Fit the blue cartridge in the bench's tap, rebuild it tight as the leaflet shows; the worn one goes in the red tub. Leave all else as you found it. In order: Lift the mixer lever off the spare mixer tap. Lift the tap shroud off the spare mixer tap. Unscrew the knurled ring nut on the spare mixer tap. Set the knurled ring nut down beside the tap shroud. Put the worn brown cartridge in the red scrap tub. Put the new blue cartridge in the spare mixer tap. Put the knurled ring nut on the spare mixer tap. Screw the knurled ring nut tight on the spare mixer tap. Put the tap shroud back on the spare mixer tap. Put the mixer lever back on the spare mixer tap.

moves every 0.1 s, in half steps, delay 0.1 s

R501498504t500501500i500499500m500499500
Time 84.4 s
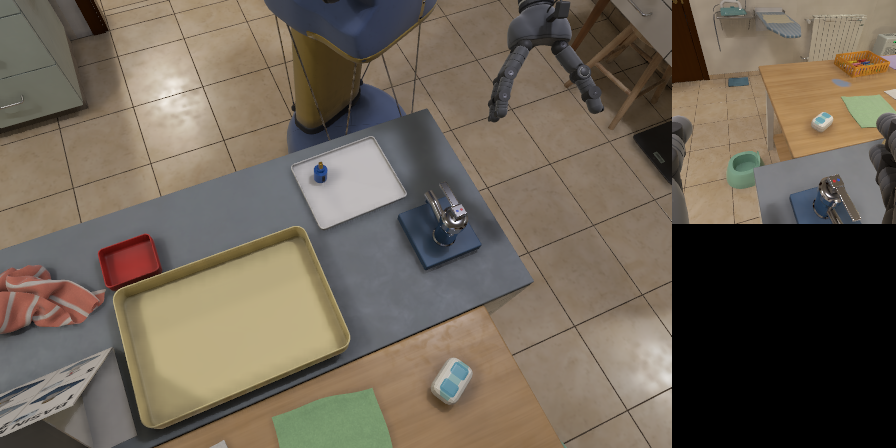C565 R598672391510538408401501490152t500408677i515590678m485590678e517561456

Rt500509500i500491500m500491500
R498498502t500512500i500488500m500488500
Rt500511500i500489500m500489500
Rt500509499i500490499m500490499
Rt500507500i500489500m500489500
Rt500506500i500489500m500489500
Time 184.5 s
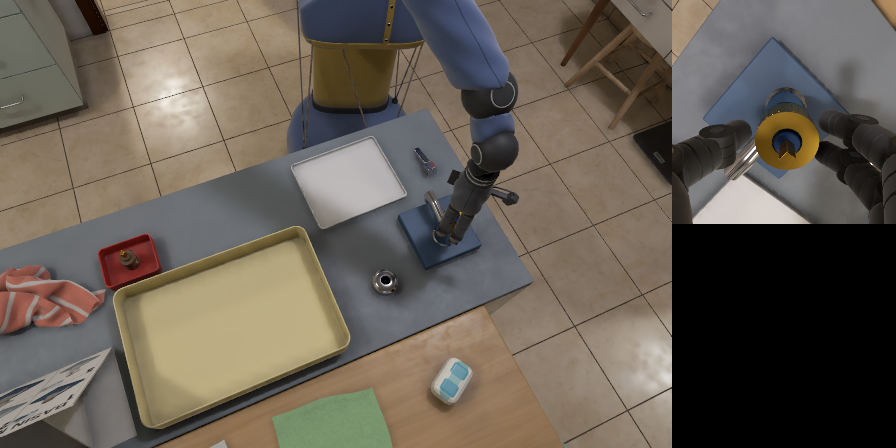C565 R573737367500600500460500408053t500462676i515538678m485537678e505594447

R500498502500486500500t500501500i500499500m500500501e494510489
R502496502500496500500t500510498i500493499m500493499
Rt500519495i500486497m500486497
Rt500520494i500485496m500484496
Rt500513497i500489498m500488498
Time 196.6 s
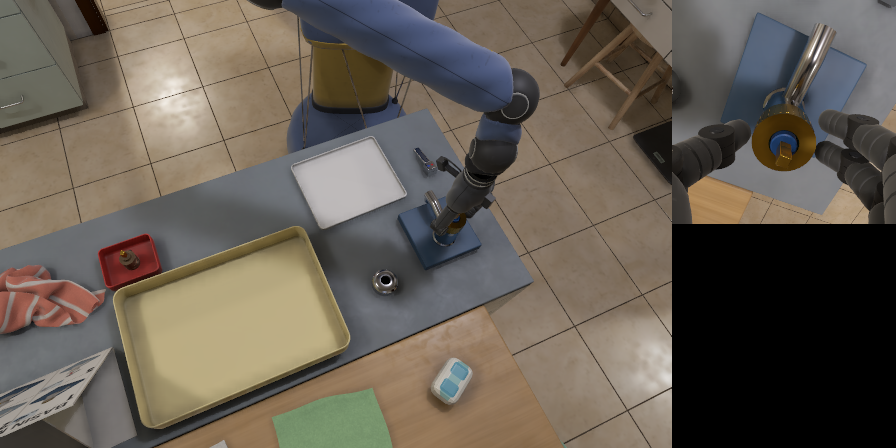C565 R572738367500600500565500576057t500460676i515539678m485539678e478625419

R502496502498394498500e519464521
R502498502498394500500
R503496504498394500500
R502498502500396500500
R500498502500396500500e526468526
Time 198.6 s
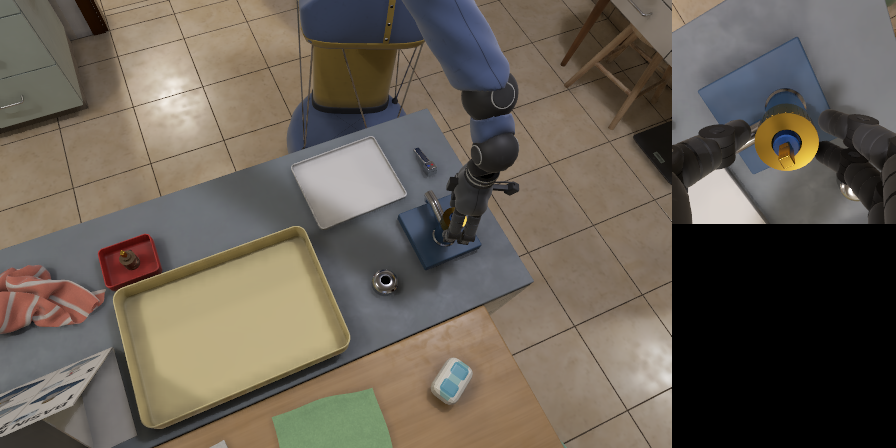C565 R573738367500600500494500400055t500461676i515538678m485538678e505594447

R502498502500486500500t500503501i500496501
R502498502500496500500t500506499i500496500m500495499
Rt500513497i500491498m500490498
Rt500514496i500491497m500489497
Rt500513497i500492498m500489498
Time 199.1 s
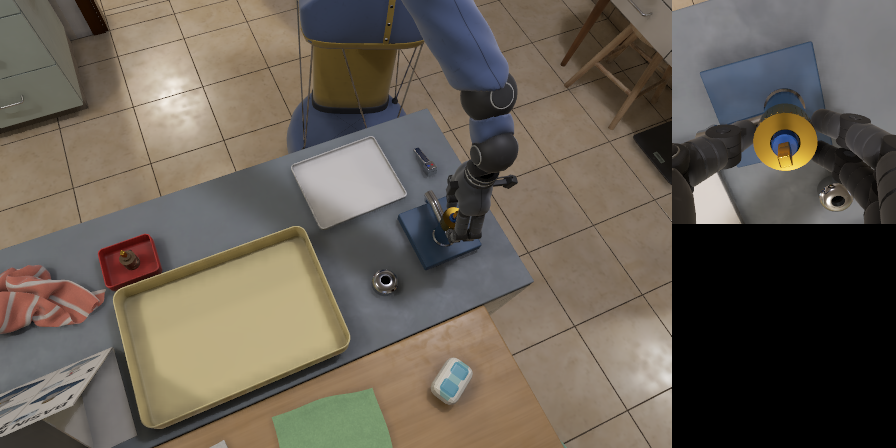C565 R573738367500600500510500400044t500466676i515532678m485533678e506594447

R502498502500510500500t500517495i500489497m500485496
R500498502500536500500t500527491i500482495m500478494e469522470
R500498502500562500500t500530489i500480494m500475493e453530457
R500498502500584500500i500479494m500474492
R500498502500598500500
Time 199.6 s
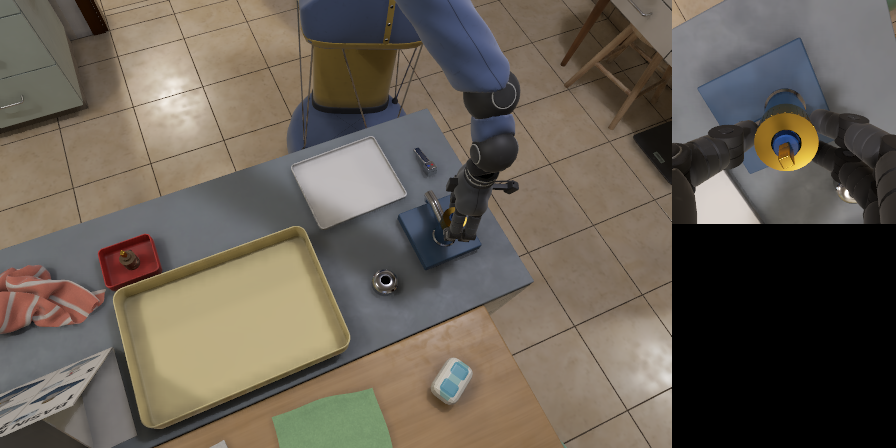C565 R573738367500600500485500401041t500468676i515531677m485533678e500597443

R498500502502602500500
R499500504502602500500e458548452
R499500504502602500500e455558446
R497500507502602500500
R497502507502602500500
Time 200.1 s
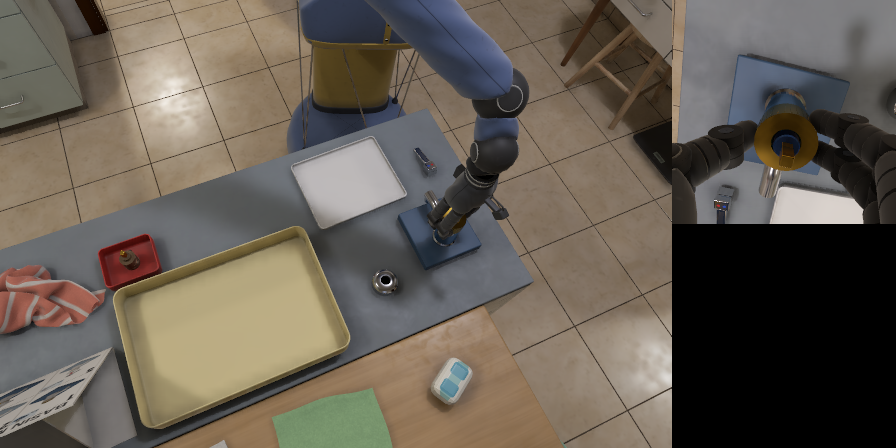C565 R573738367500600500412500452041t500468676i515530677m485532678e488606432

R499502508502602502500
R499502508502602502500
R499502508502602500500
R499504508502602500500
R499504508502598500500
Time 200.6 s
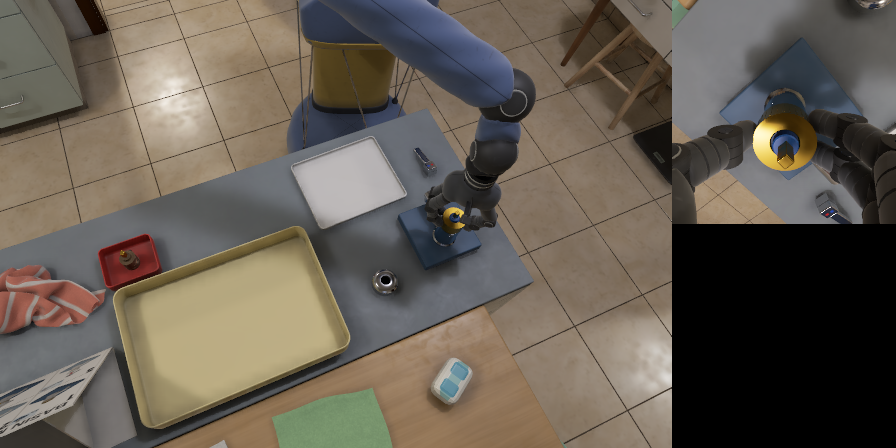C565 R573738366500600500410500544041t500467676i515529677m485531678e481617424

R501504508500592500500t500531488i500481494m500477493e495528483
R501504508500588502500e500522488
R503504508502590502500e498530484
R503506508502598500500e491540479
R503506508502602500500
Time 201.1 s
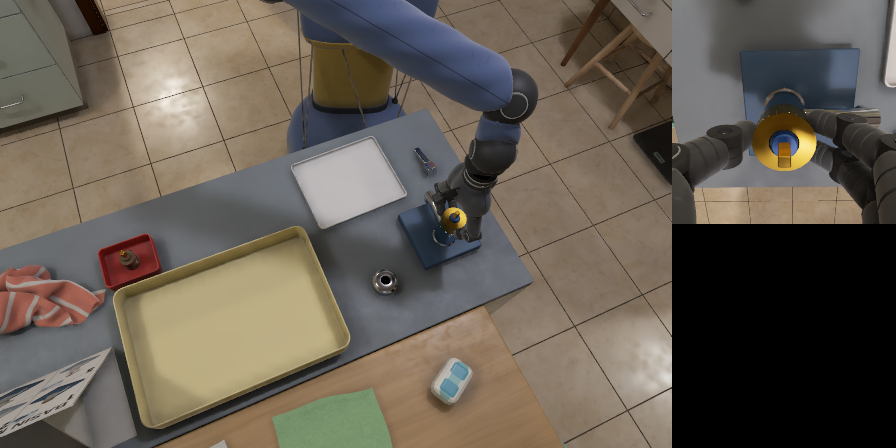C565 R572738367500600500475500597041t500467676i515529677m485531678e478624419

R503506506500600500500
R503506506500590500500e505512493
R505506505502576500500e516478512
R505506505502544500500
R505504503500518500500
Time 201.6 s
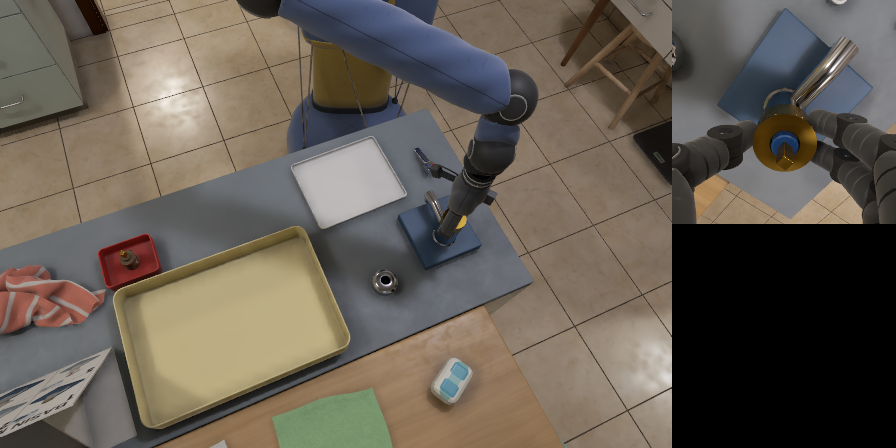C565 R572738367500600500556500583041t500467676i515529677m485532678e477627418

Re508502499
hold
hold
R505504503500528500500
R507506503500554500500e503510495
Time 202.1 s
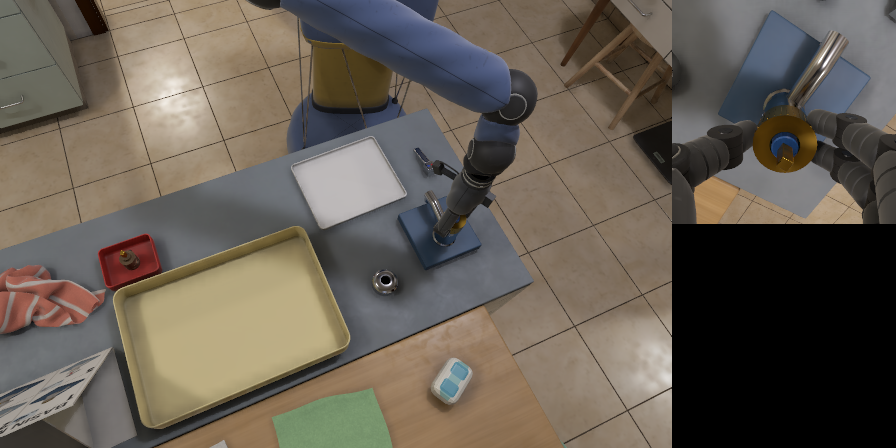C565 R572738367500600500562500579040t500467676i515528677m485532678e477626418

R507504503500568500500i500483495m500476492e508502499
R506504501500566500500
R506504499500544500500
R507504495498520500500t500530489i500483495m500475493
hold
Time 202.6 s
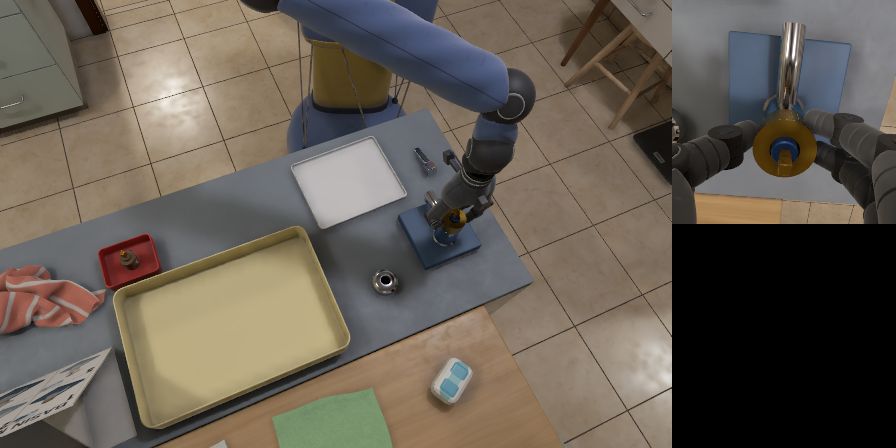C565 R572739368501600501591499542039t500468676i515526676m485533678e476627418

hold
R507502495500518500500e508506499
R507502495500534500500e510498502
R507502495498540500500e513492504
R505502493498540500500e508498501
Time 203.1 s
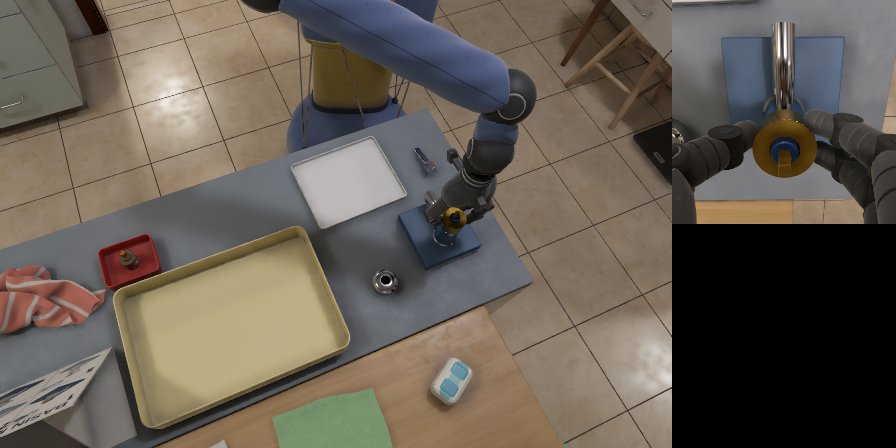C565 R572739368500600501595499531039t500468676i515525676m485533678e477627418

R505502495498528500500
hold
hold
R505500491500500500500t500522493i500489497m500481495
R505498491498496500500t500508498i500496499m500493499
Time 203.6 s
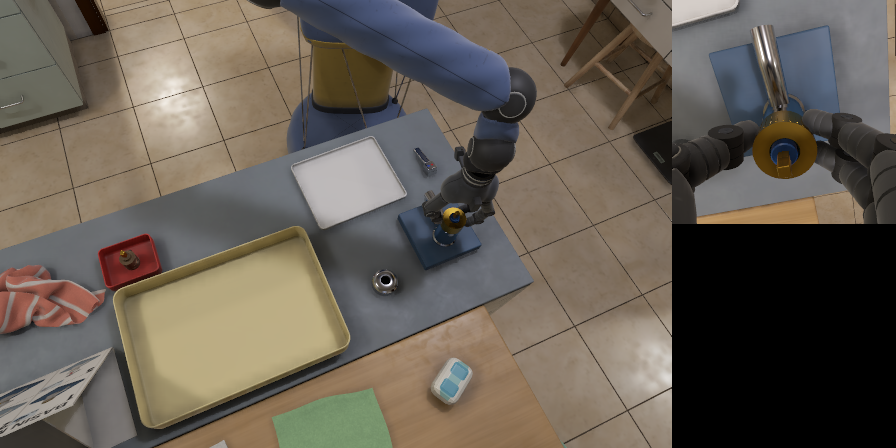C565 R572739369500600501599500514039t500468676i515524676m485533678e477626418

R505498491498498500500t500499500i500501500m500501500
Rt500498500i500502500m500502500
Rt500497500i500503500m500503500
Rt500497500i500502500m500504500
Rt500492500i500510500m500506500
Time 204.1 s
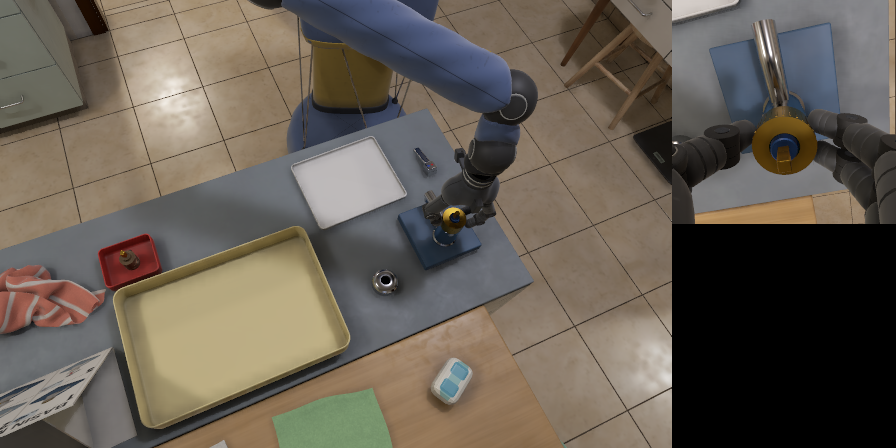C565 R572739368500600501599500516046t500464676i515530677m485535678e478626418

Ri500512500
Rt500496501i500512501
Rt500502501i500499501m500497500
Rt500505501i500496501m500495500
Rt500505500i500495500m500495500
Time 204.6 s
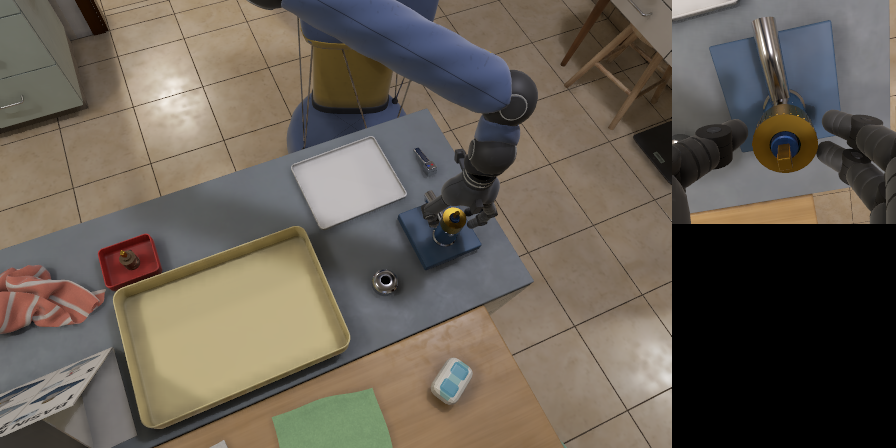C565 R572739367500600500599500516061t500458677i515542678m485540678e477625419

Rt500506500i500495500m500495500
Rt500506500i500495500m500494500
Rt500506500i500495500
Rt500501500i500495500m500494500
Rt500500499i500495500m500500499
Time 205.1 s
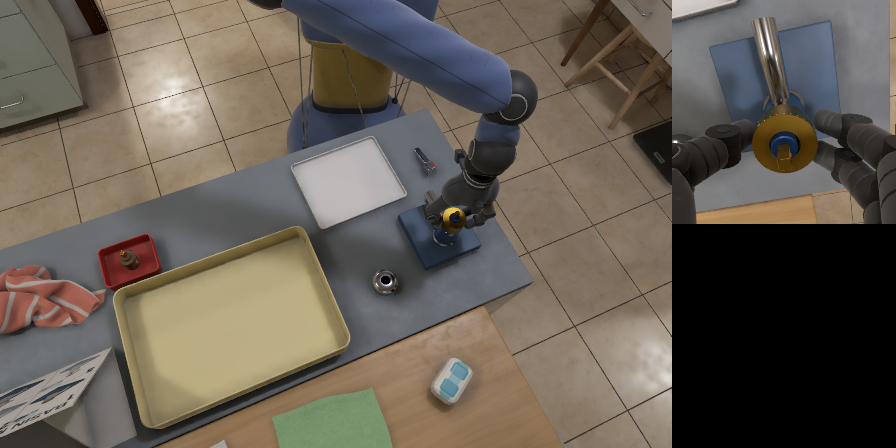C565 R572739367500600500599500516046t500465677i515533678m485533679e477625419

Ri500495500
Rt500506499i500498500m500496499
Rt500519495i500489497m500486497
Rt500531489i500480493m500477493
Rt500535486i500475491m500473491
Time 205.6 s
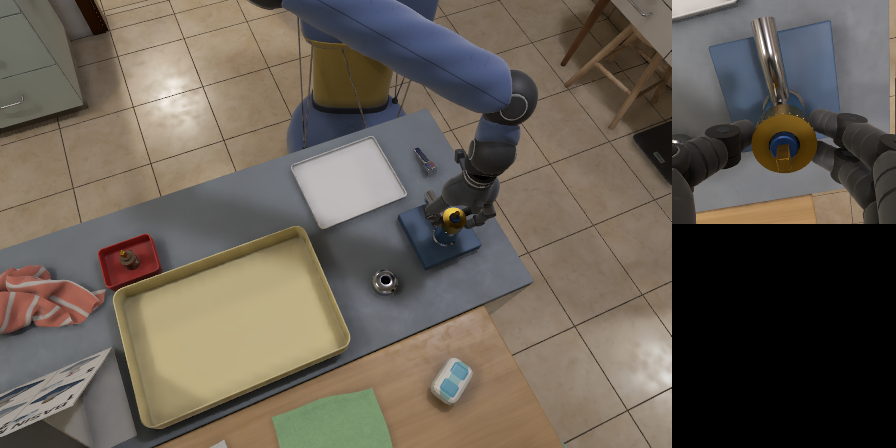C565 R573739367500600500599500516043t500465677i515530678m485532678e477625419

hold
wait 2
R502498502500504500500
R502498502500516500500
R502498502500530500500
R502498502500540500500e508498501
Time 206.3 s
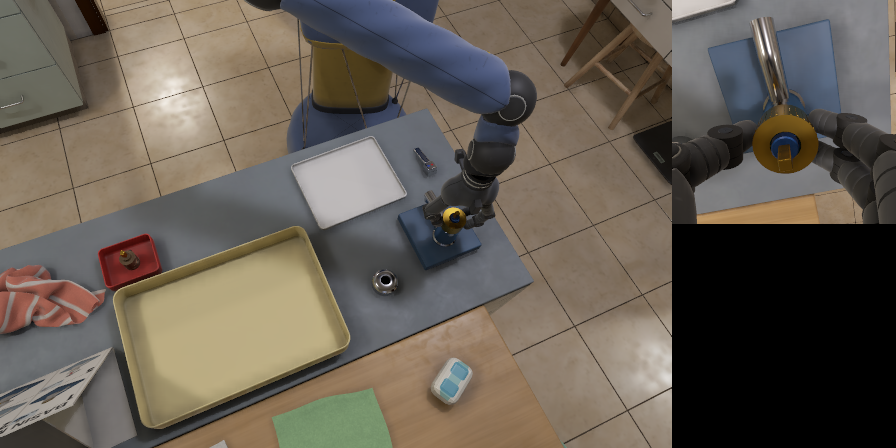C565 R572739367500600500599500512041t500467676i515529678m485532678e477626418

R502498500500548502500e511490506
R502496498500546502500
R501496494500542500500i500481493m500471491
R499498494498530500500
Ri500482493m500472492
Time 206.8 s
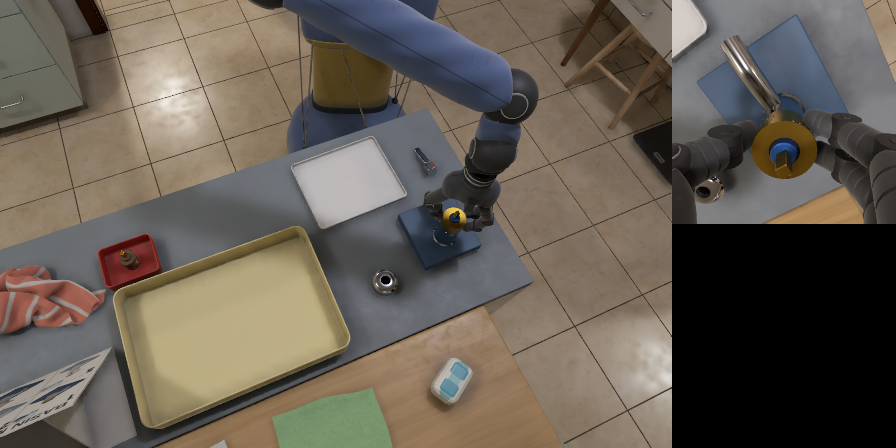C565 R573739369500600501597500478039t500467676i515524677m485533678e477626418

hold
hold
R496496488500502500500t500520494i500489496m500482496
R496496488500498500500t500503499i500498499m500497499
Rt500499500i500501500m500501500
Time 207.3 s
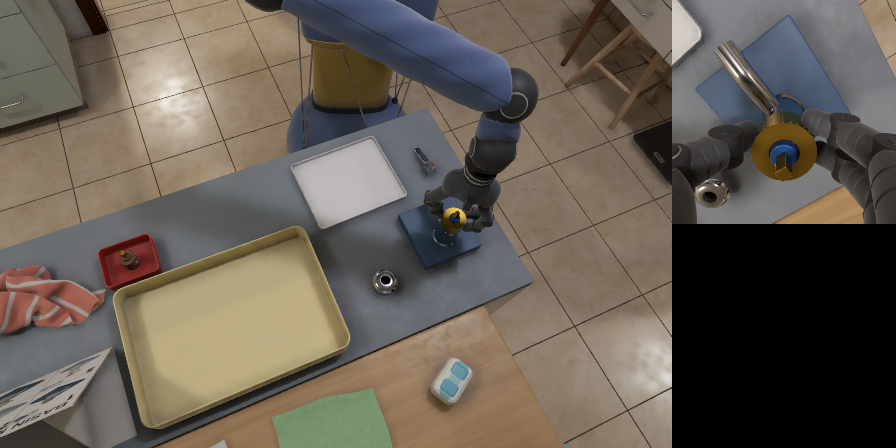C565 R573739369500600501597500475038t500468676i515524677m485533678e477627418

Rt500498500i500502500m500502500
Rt500497500i500502500m500503500
Rt500495500i500506500m500506500
Rt500491500i500512500m500506500
Rt500493500i500513500
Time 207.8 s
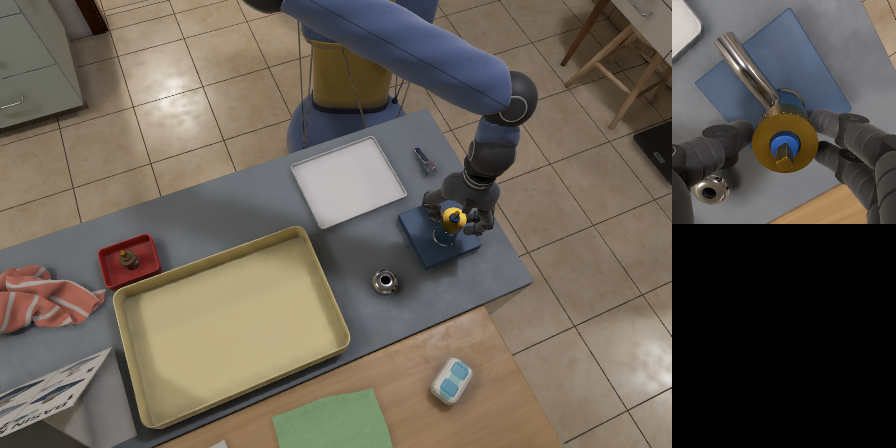C565 R573739367500600500597500474051t500462676i515533678m485538678e477627418

Rt500497500
R503498504i500503500
Ri500499500
R502494502
R502478502
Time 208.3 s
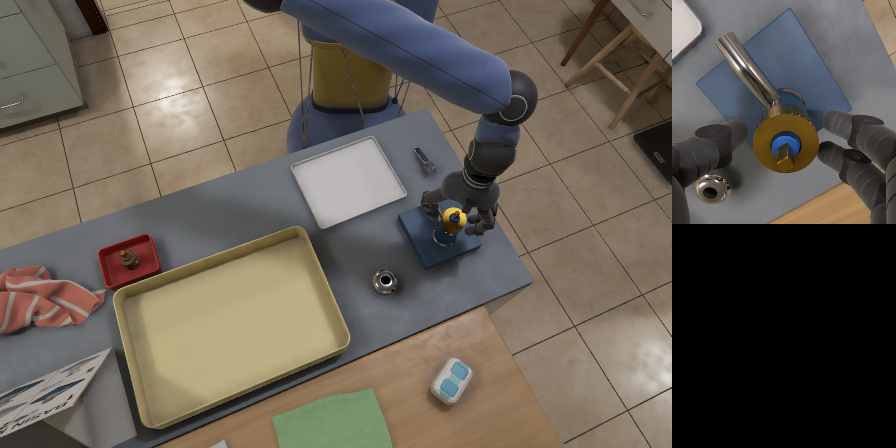C565 R572739367500600500597500474062t500457676i515542678m485541678e477626418

R502460502t500497500i500502500m500503500
R500442502500496500500i500503500m500504500e509464521
R500432502500494500500t500497500e518440536
R493428497500484500500e518436540
R484434486500474500500
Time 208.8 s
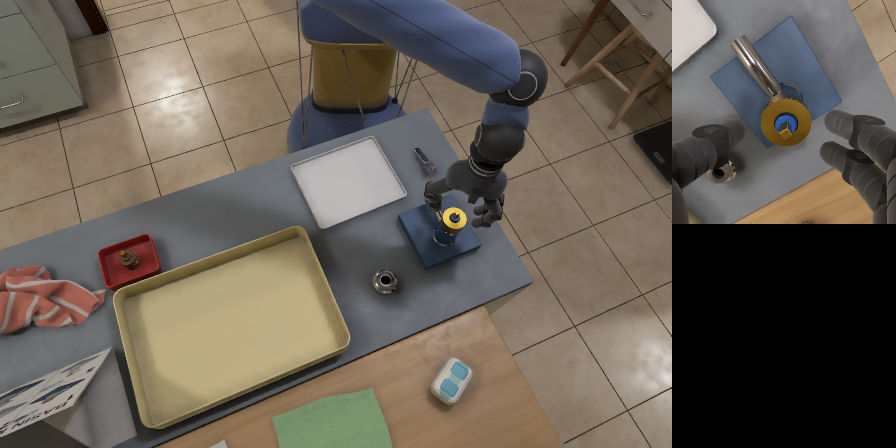C565 R572726367500600500597500478067t500454676i515544678m485544678e478618423

R467458471500468500500
R453484457500466500500
R446510452500466500500
R444526454498466500500e481520485
R447536456498464500500
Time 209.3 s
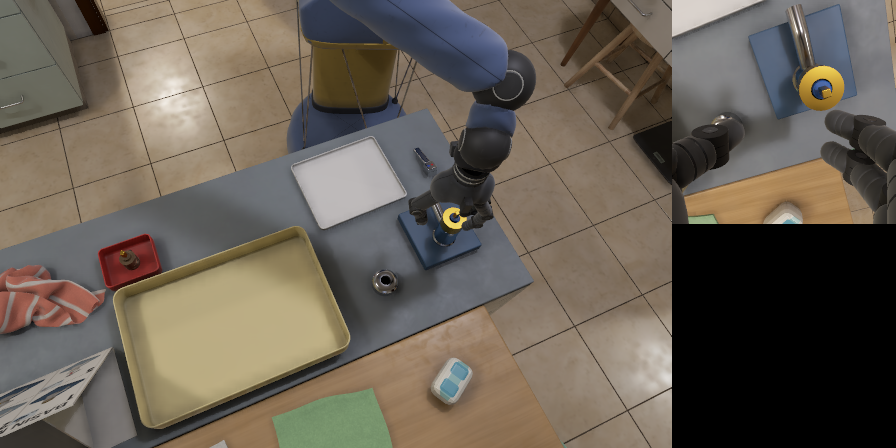C565 R561721357500600501600500508068t500454676i515544678m485545678e476611428

R449542457498464500500
R451546459498466502500
R456550462498466502500
R458552464498464500500
R458556464498464500500e479546471
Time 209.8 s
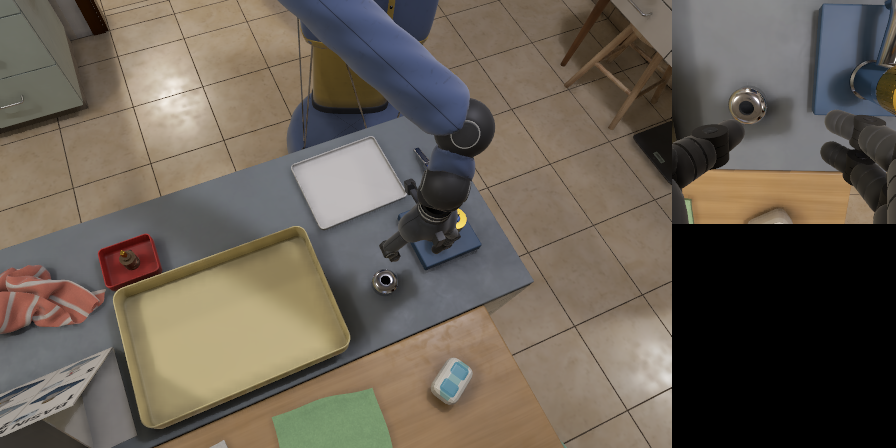C565 R548734345500600501592500540068t500454676i515544678m485545678e472616424

R461560468498466500500e476560465
R468564473498466500500e479562467
R479554481498472500500e484556472
R489538492498480500500e490544477
R496520499500490500500
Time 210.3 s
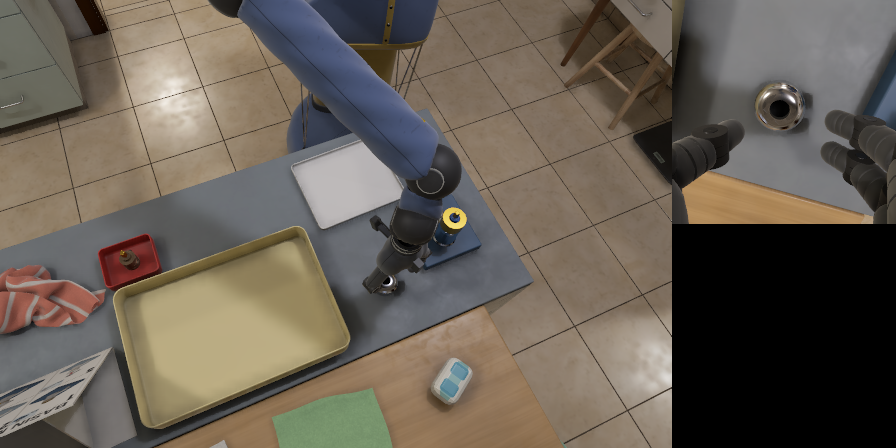C565 R539749338500600500576499565068t500454676i515544678m485545678e466628417

hold
hold
R497510509498484500500
R494526511498470502500
R493534509498464502500e497522490
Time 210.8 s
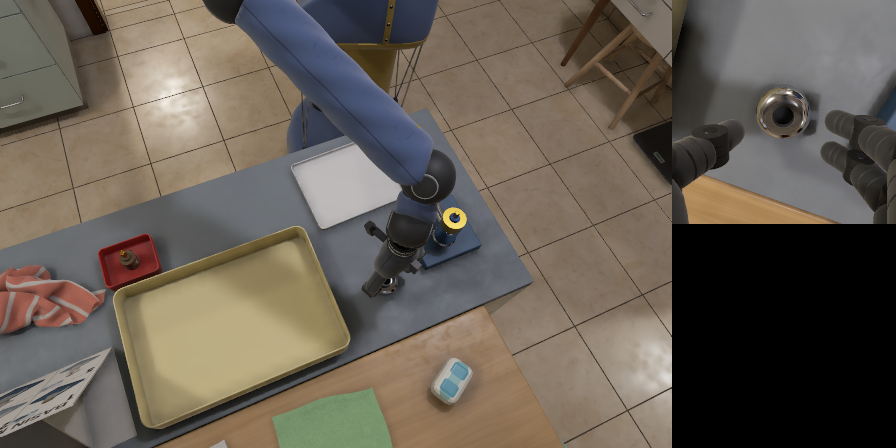C565 R538753338500600500568500573068t500454676i515544678m485545678e464631416

R497534507500466500500t500504500i500496500m500496500e492534485
R499534504500478500500t500505500i500495500m500495500e494534485
R500530502m500495500
R502518502t500505500i500495500m500495500
Rt500505500i500495500m500495500
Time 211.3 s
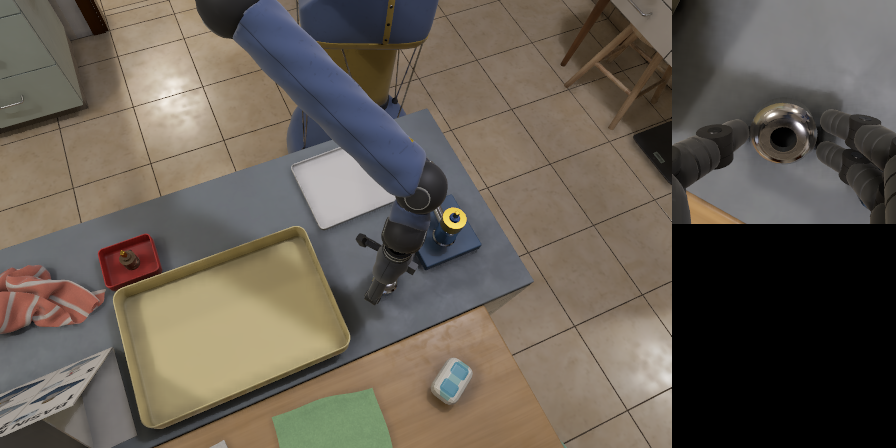C565 R537762339500600500553500585059t500458676i515540678m485540678e463636413

R500498502i500495500m500495500
R500498502t500501500i500495500m500495500
Rt500505499m500496499
Rt500519495i500488497m500487497
R502494502500498500500t500531490i500479494m500478494
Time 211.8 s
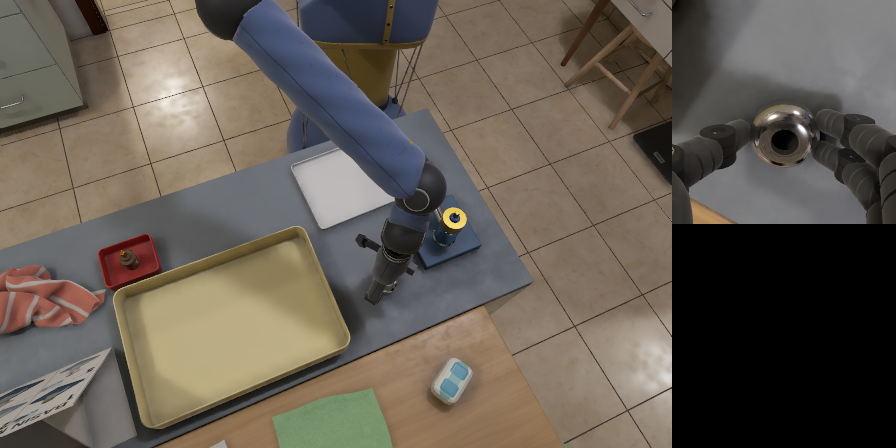C565 R537763339500600500553500585053t500461676i515536678m485536678e463637413

R505472503500494500500t500533488i500476492m500475492
R507446505500490500500t500533488i500474492m500473492
R516418514498480500500
R528404524500470500500
R543398532500466500500e535434533
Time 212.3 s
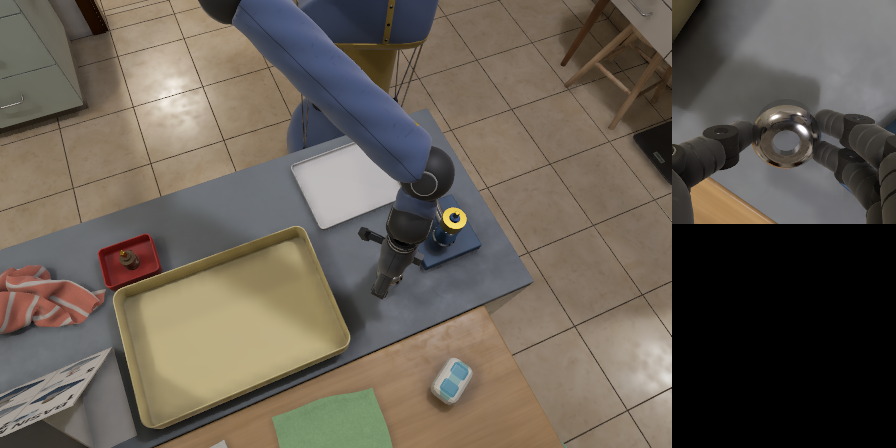C565 R539751341500600499543501590049t500464676i515535678m485536678e463631416

R554406538500464502500
R562414545500464502500
R566422549500466500500
R568428550500466500500
R575432555500466500500
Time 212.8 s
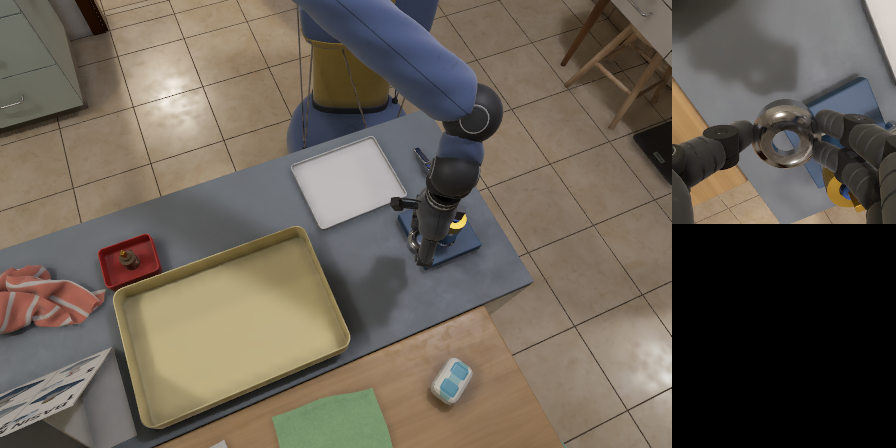C565 R554728351500600499512501599049t500464676i515535678m485536678e472614425

R582444560502464500500
R582458562502466500500
R573484554500470502500e551484518
R560506546500474500500e544496510
R539522529500482500500
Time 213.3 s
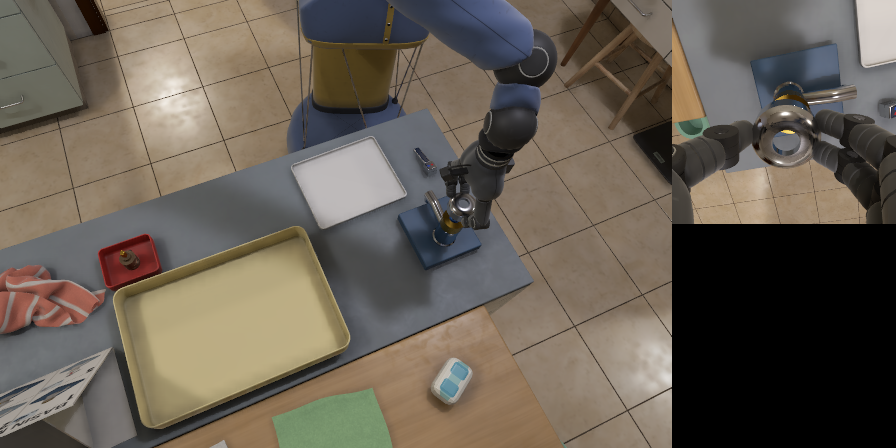C565 R573718366499600499481501598049t500464676i515535678m485536678e484604433

R516526514500488500500
R505516505
R502504502
R502498502500500498500
hold
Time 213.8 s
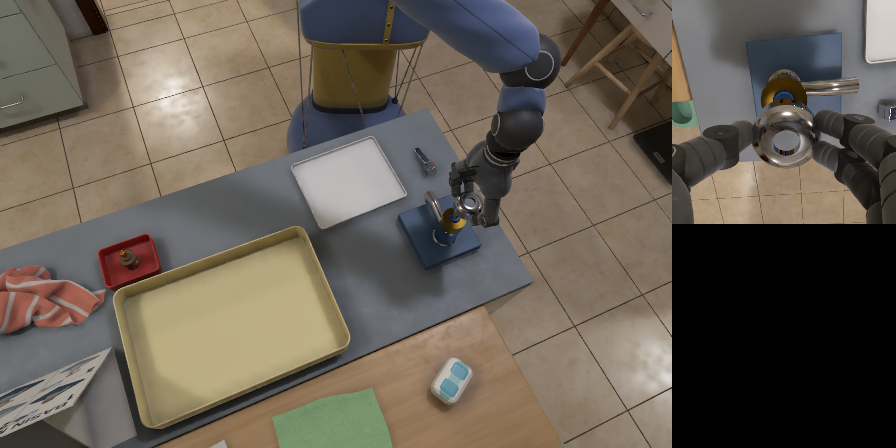C565 R577723368499600499474501596049t500464676i515535678m485536678e488605433

R498498500
R487508496502500500500
R476518491
R478530491
R489538496
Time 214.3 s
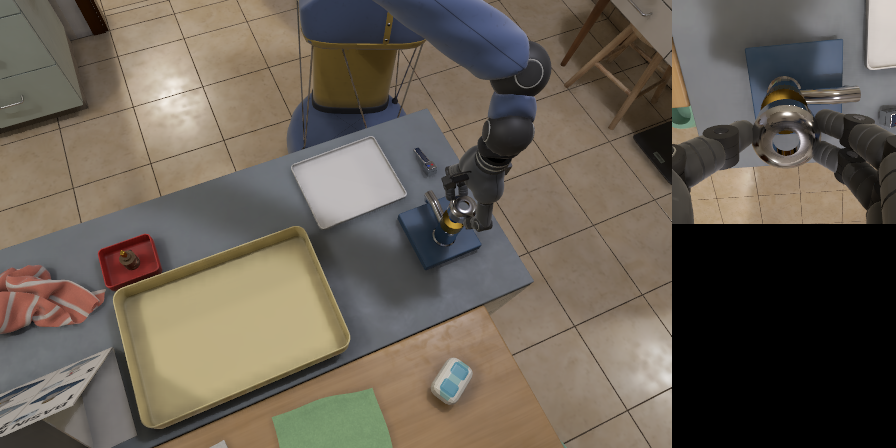C565 R573726367500600500474500596049t500464676i515535678m485536678e485606432

R496536501
R500528502
R502514502500500500500
hold
hold
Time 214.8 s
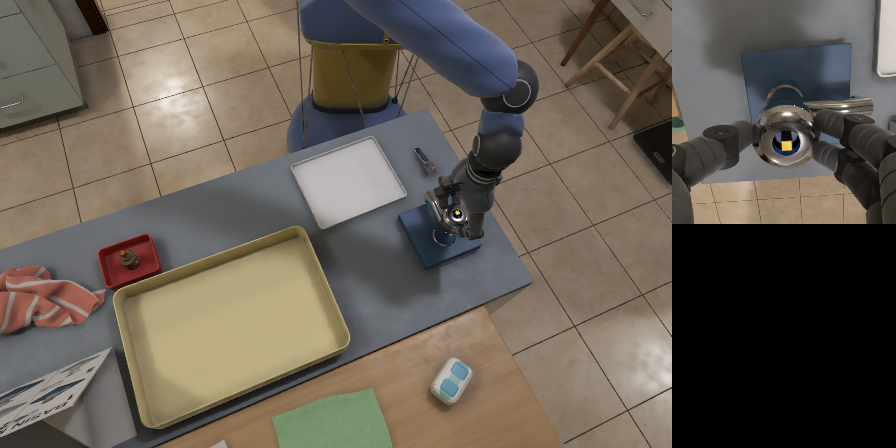C565 R572733366500600500474500596049t500464676i515535678m485536678e484611428

hold
R500506502
R500514502
R502518502
R502518502
R502518502
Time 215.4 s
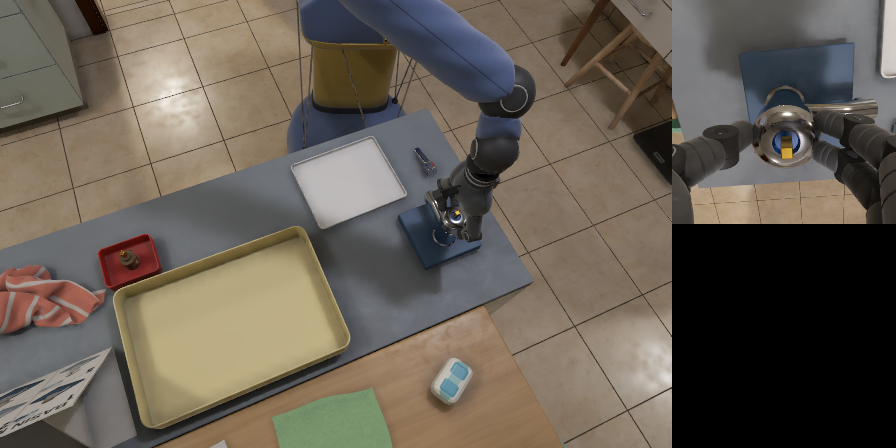C565 R572736366500600500474500596049t500464676i515535678m485536678e484612427

R502522502
R502522502
hold
hold
R501512504
R501504504
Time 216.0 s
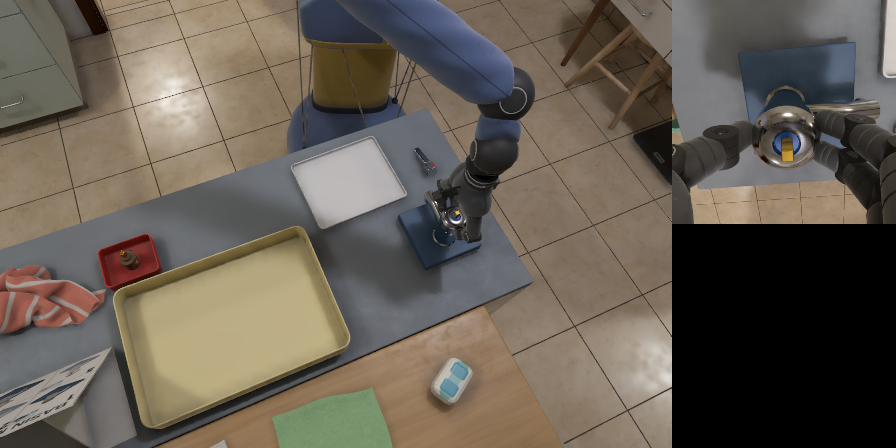C565 R572737366500600500474500596049t500464675i515535677m485536678e484613426

R501498504
R501492504
R501492504
hold
hold
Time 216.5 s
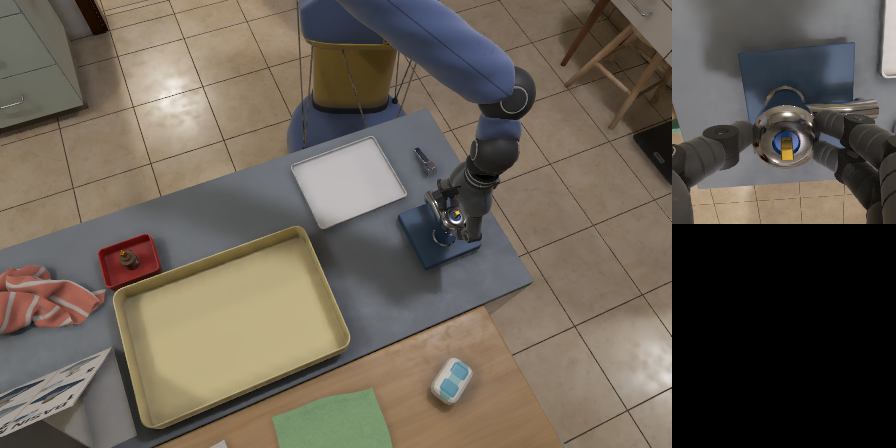C565 R572736366500600501474500596049t500464676i515535677m485536678e484613427

R503496504t500517495i500487497m500486497
R502498502t500501500i500500501m500500501
Rt500499500i500501500m500501500
Rt500498500i500503500m500503500
Rt500497499i500503499m500503499
Rt500493500i500507500m500507500
Rt500493500i500507500m500507500
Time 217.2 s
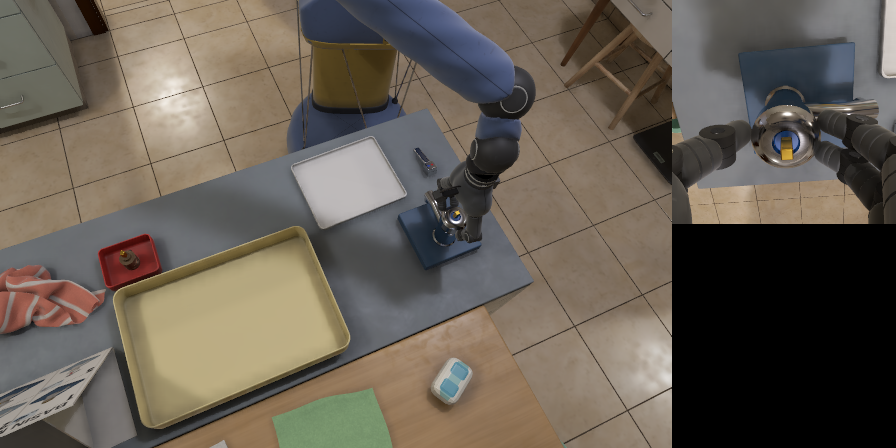C565 R572736366500600500474500596056t500460676i515538678m485539678e484613427

Rt500495501m500505500
R501494504m500502500e508498501
R501474504
R503452504500498500500t500504500i500496500m500496500
R501440504500492500500t500512500i500488500m500488500
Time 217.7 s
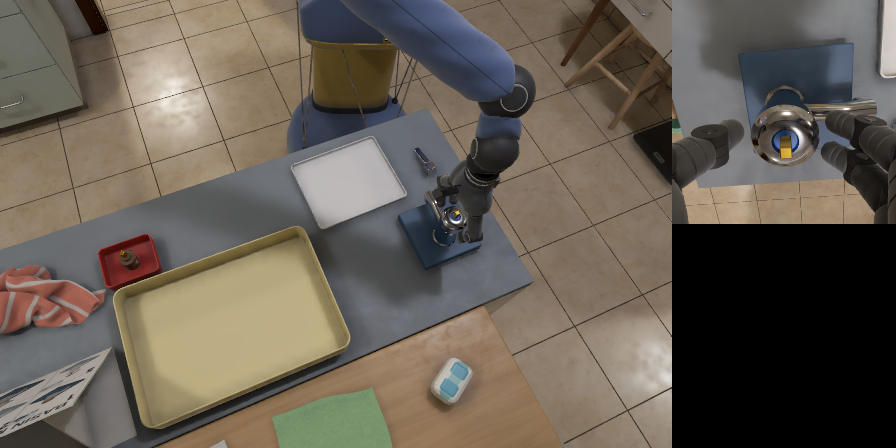C565 R572735367500600500474500596069t500454676i515545678m485545678e484611428

R502440510498484500500m500488500
R500452524496474501500t500511500i500489500m500488500
R498466539496466499500t500508499m500494499
R495482549496462499500t500502500i500498500m500497500
R494494554496462499500t500507498i500495499m500494499e479472521
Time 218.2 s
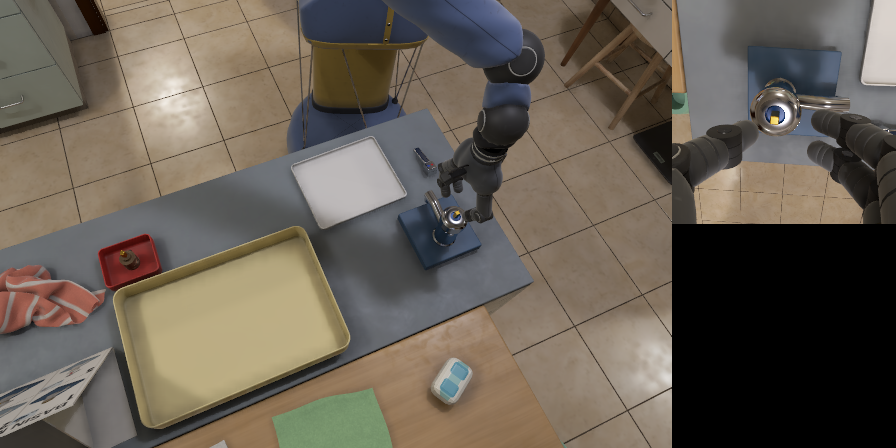C565 R572722371501600498456502590041t500467676i515532678m485531678e481602435

R496504553496462501500t500516495i500488497m500487497
R498508553496462501500t500502500i500498500m500498500
R498514553494462501500t500494502i500503501m500504501
R496516553494462499500
R496518551496464501500
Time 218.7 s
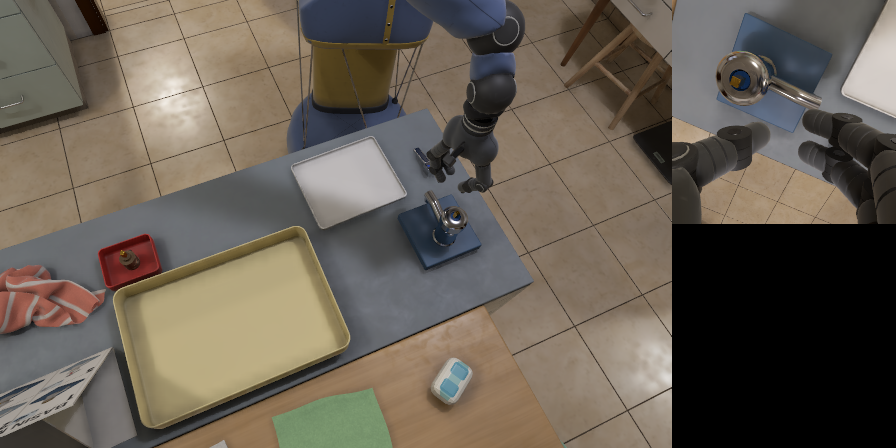C565 R570723384502600494428506569030t500474675i515526677m485526677e476594441

R496518551496462501500
R498520551494462501500
R495520549494464501500e496488513
R495524549494464503500
R497524547494462503500
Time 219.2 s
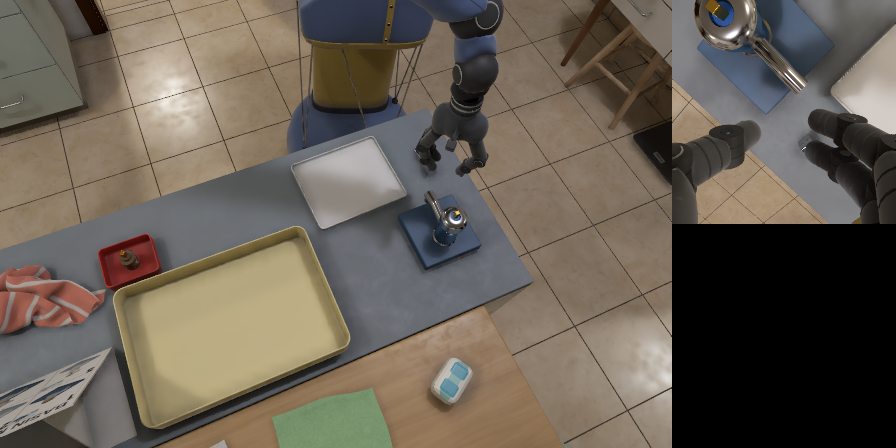C565 R568729398504599490409508540039t500468676i515530678m485530678e473591444

R497526547494462503500
R495526545494464503500
R497528545494464503500
R499530545494462503500
R498532543492464503500e513496504
